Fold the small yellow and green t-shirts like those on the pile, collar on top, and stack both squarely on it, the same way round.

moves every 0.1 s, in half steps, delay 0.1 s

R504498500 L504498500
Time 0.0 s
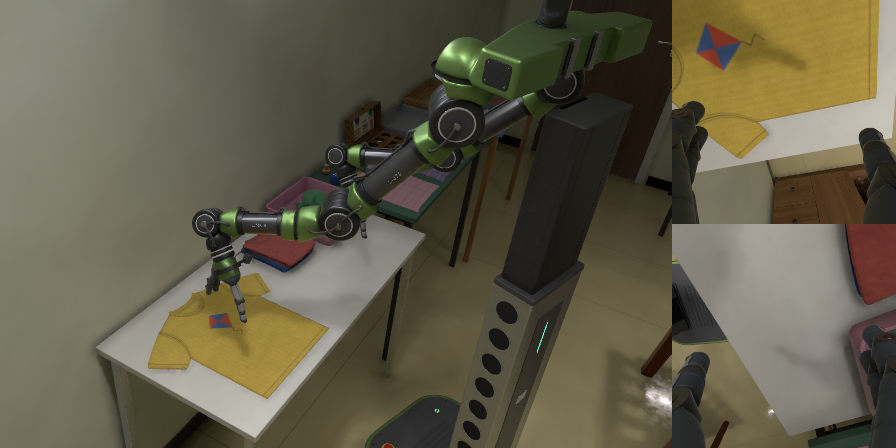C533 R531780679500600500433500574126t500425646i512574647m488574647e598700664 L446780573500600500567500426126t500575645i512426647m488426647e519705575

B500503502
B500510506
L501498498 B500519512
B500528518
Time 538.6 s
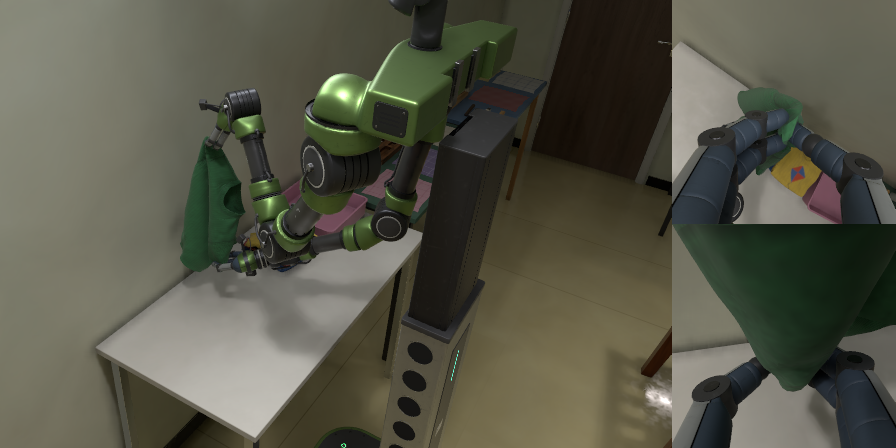C533 R430795635417540539547511588000t500493646i512507647m488508647e556728610 L429693639455585527504472596000t500510645i512496647m488496646e485713556

Rt500502499i500493499m500493499
Rm500492499
Rt500514494i500489495m500490496
Rt500523489i500484492m500485492
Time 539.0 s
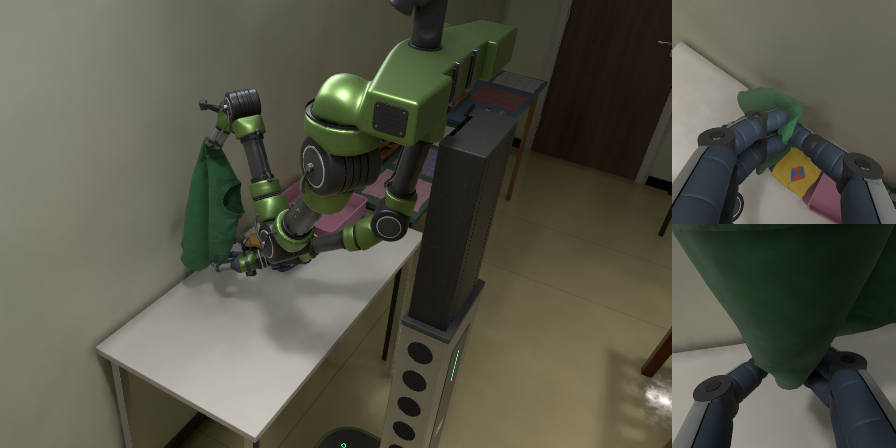C533 R430795635417540539547511588000t500491647i512505648m488505648e556728610 L429693639455585527504472596000t500510645i512496647m488496646e485713556

Rt500529483i500479488m500481488
Rm500481489
hold
hold
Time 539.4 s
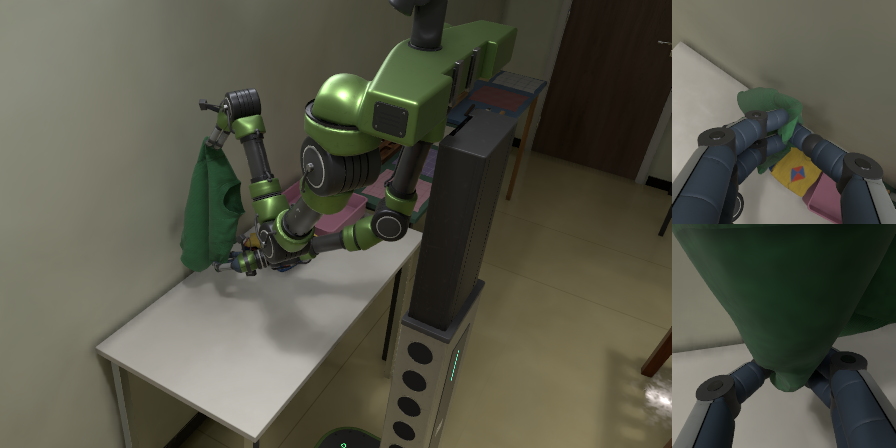C533 R430795635417540539547511588000t500495646i512505648m488505647e556728610 L429693639455585527504472596000t500510645i512496647m488496646e485713556

Rt500526485
hold
hold
hold
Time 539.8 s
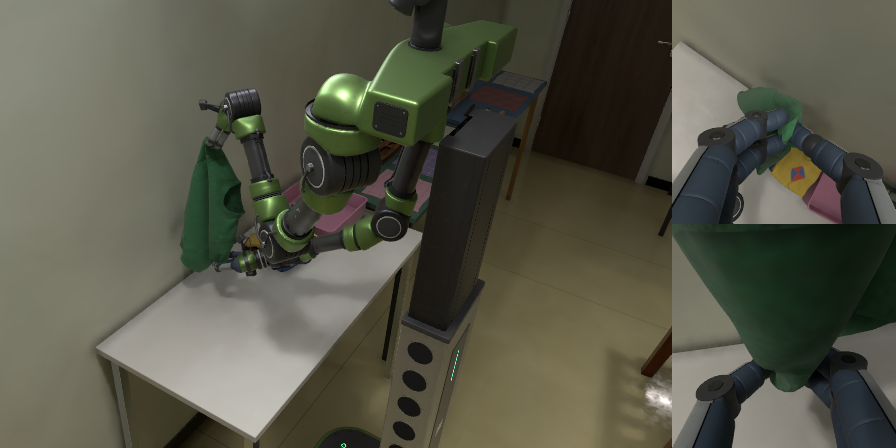C533 R430795635417540539547511588000t500495646i512505648m488505647e556728610 L429693639455585527504472596000t500510645i512496647m488496646e485713556

hold
hold
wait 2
R507498503
R516496508
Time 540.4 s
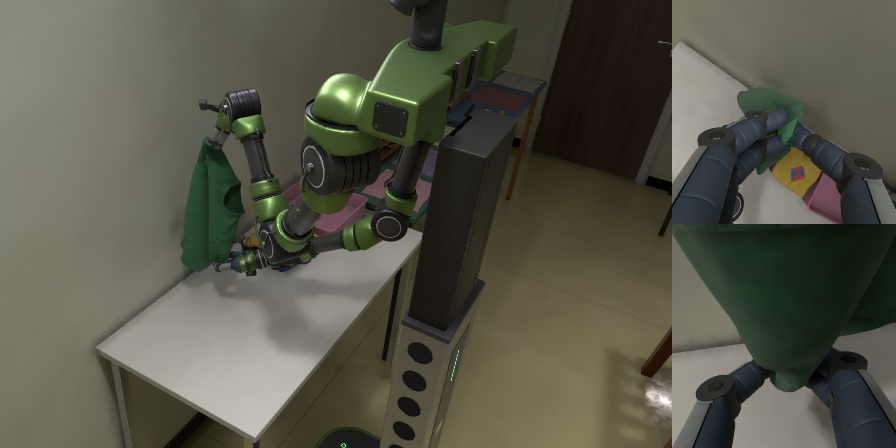C533 R430795635417540539547511588000t500495646i512505648m488505647e556728610 L429693639455585527504472596000t500510645i512496647m488496646e485713556

R530496516501502498500 L502498496499500502500
R540492523499502497500 L501498494
R550488530500502496500 L499498488
R557484533498502495500 L496500485
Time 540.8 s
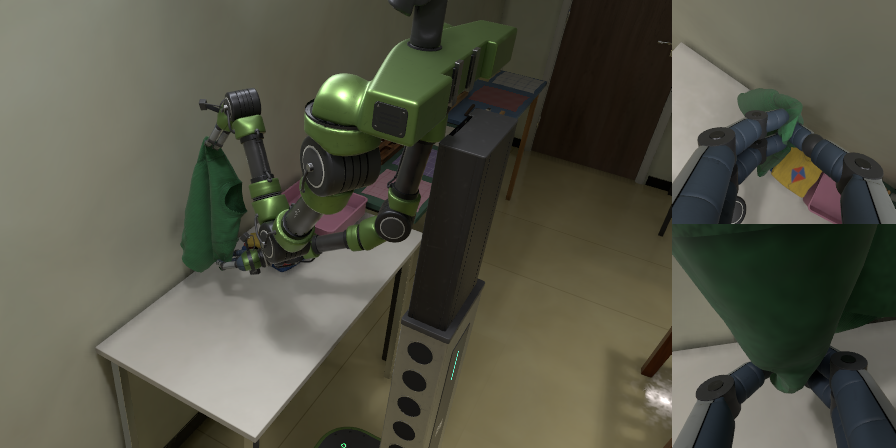C533 R434794637418541540548511587000t500495646i512505648m488505647e559729610 L429693639454585527504472596000t500510645i512496647m488496646e485713556

R561480535499502493500 L495500482
R561478535497504492500 L494500480
R561476535497504492500 L492502474
R562474533495502491500 L489502471
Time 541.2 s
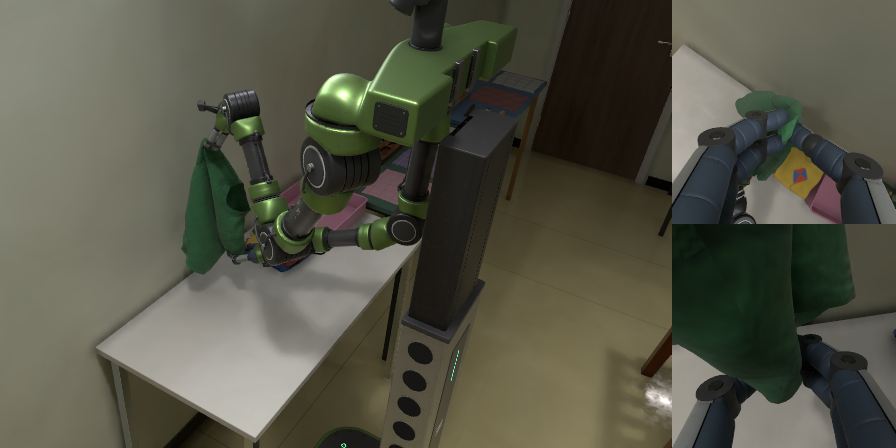C533 R443791643420545540549510587000t500495646i512505648m488505647e568729607 L428693637454585527504472596000t500510645i512496647m488496646e484714555

R561468531495502491500 L486502465
R560462528493502490500 L483502461
R557458524493504490500 L481504456
R554454525493504488500 L479506450
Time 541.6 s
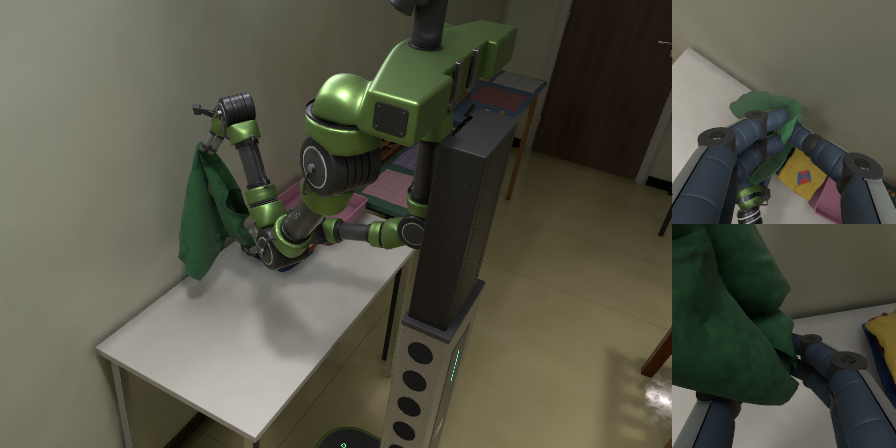C533 R453787649423550539550510586000t500495646i512505648m488505647e576728603 L425694632454585527504472596000t500510645i512496647m488496646e484715552

R547450526493504488500 L477508445
R539444529493504488500 L475508444
R530440530493504488500 L474508442
R521440532494504489500 L477508445
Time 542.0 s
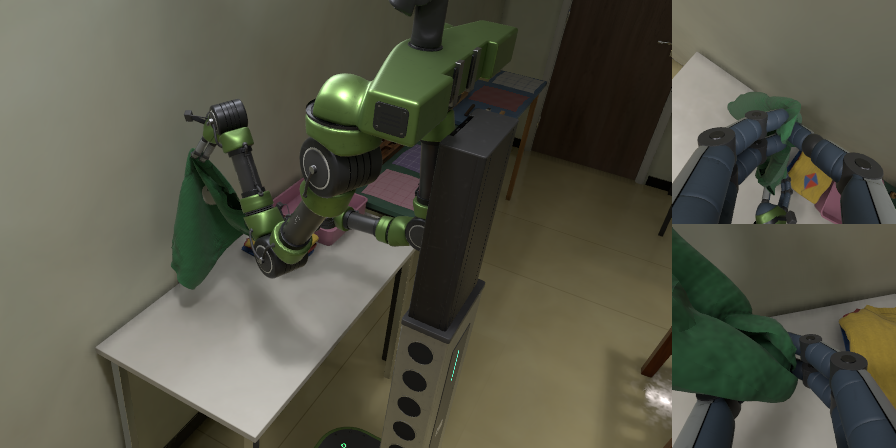C533 R462779654427557538553511584000t500495646i512505648m488505647e580728598 L421695623454585527504472596000t500510645i512496647m488496646e483717547

R513456524497502492500 L485504462
L492502479
hold
hold
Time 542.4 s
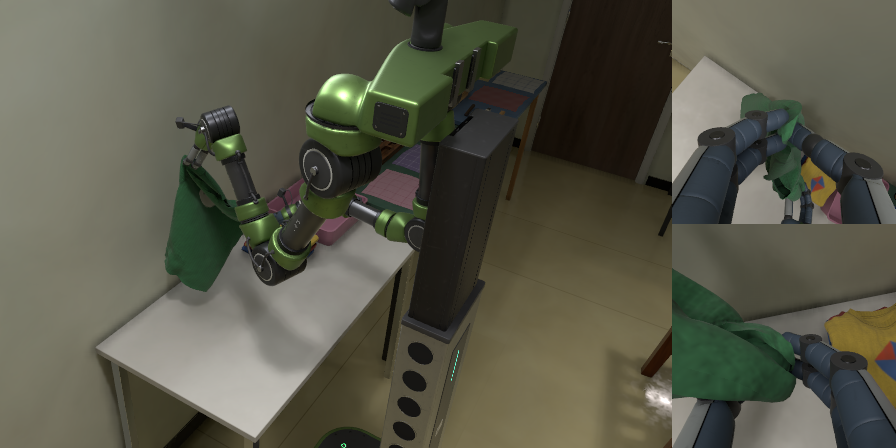C533 R464771658431562538554510583000t500495646i512505648m488505647e579728597 L418696617454585527504472596000t500510645i512496647m488496646e482719543

hold
hold
hold
hold
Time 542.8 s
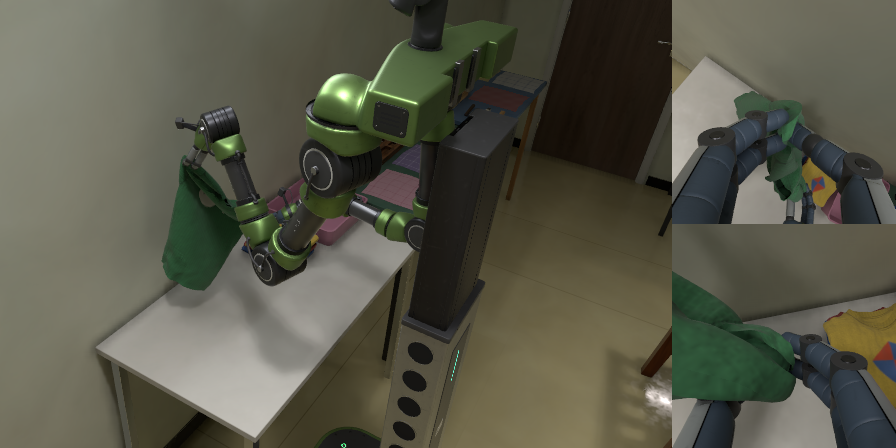C533 R465771658431562538554510583000t500495646i512505648m488505647e579728597 L418697616454585527504472596000t500510645i512496647m488496646e482719543

hold
hold
hold
hold
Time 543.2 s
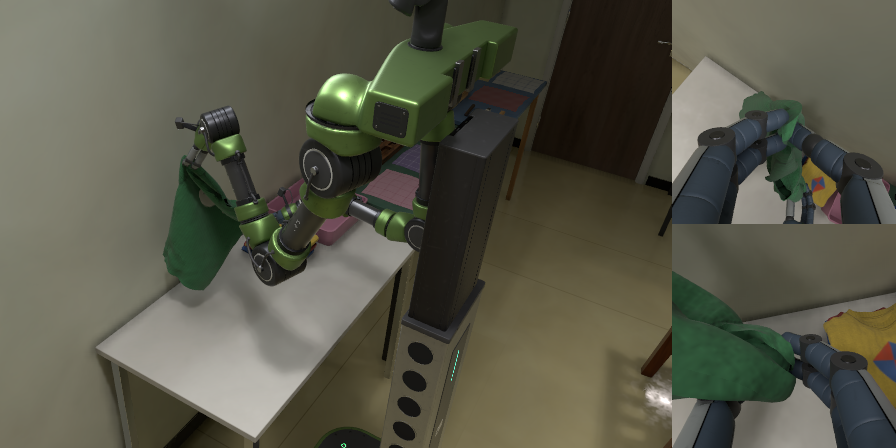C533 R465771658431562538554510583000t500495646i512505648m488505647e579728597 L418697616454585527504472596000t500510645i512496647m488496646e482719543

hold
hold
hold
hold
